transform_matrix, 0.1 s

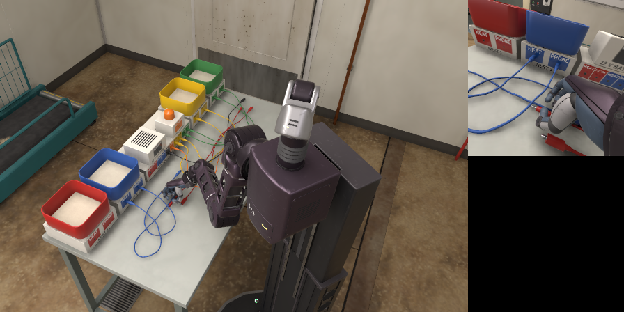R 194 -473 18, 39 26 -88, 55 -84 0, 5, tips 15 27 89, 15 52 89, 5 36 61, -8 34 54, -18 33 49. Base. Camera 511 497 1262, -37 -61 -70, -87 49 4
matrix: 0.739 0.550 0.390 0.194 0.486 -0.835 0.256 -0.473 0.467 0.000 -0.884 0.018; gripper: 0.005; thumb: 0.015 0.027 0.089; index: 0.015 0.052 0.089; middle: 0.005 0.036 0.061; ring: -0.008 0.034 0.054; little: -0.018 0.033 0.049
base: 0.000 0.000 0.000

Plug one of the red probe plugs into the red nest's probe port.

matrix: 0.739 0.548 0.392 0.195 0.485 -0.837 0.255 -0.471 0.467 0.002 -0.884 0.004; gripper: 0.000; thumb: 0.015 0.030 0.087; index: 0.016 0.048 0.088; middle: 0.005 0.036 0.062
